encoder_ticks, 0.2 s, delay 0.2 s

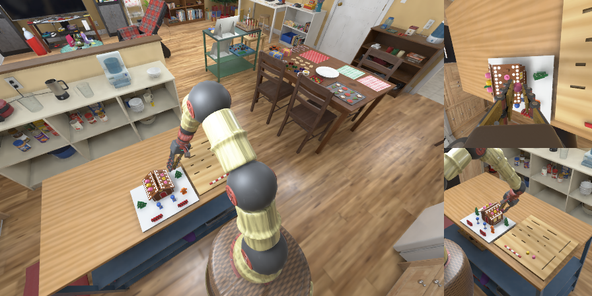R joints 7 29 27 89 45 47 -38, 627 70 1024, 3 51 -86, -6 -86 -51, 19. Torso joints 364. Base. Camera 41 147 1850, 50 -37 -78, -58 -81 0
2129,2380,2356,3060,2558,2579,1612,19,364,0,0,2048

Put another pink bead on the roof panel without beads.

2097,2407,2368,3033,2632,2585,1585,0,364,0,0,2048
